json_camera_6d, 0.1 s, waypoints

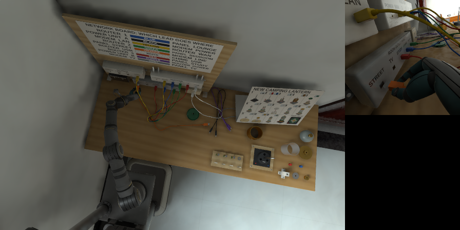R -231 -174 1338, 16 -72 67, 98 20 -3, 4, tips 13 28 105, 14 51 106, 6 38 52. Base. Camera 1356, 1 -19 -98
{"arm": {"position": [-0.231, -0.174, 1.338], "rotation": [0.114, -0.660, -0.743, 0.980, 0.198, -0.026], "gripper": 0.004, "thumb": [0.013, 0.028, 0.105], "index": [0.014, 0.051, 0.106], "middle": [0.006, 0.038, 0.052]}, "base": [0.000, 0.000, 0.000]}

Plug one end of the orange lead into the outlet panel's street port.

{"arm": {"position": [-0.231, -0.177, 1.339], "rotation": [0.117, -0.658, -0.744, 0.978, 0.206, -0.028], "gripper": 0.000, "thumb": [0.015, 0.038, 0.102], "index": [0.015, 0.040, 0.103], "middle": [0.006, 0.038, 0.052]}, "base": [0.000, 0.000, 0.000]}
